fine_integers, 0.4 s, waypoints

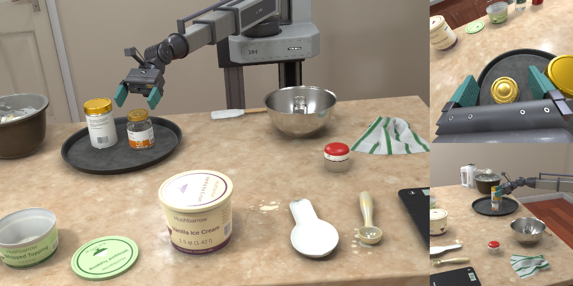R 758 -403 146, 84 -33 -42, -37 -93 0, 94. Camera 2207 -130 715, -90 -4 -44, 0 100 -9
75760,-40303,14595,24481,-4716,15599,9400

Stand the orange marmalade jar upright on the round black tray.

75777,-40294,19390,24685,-4677,15366,9400
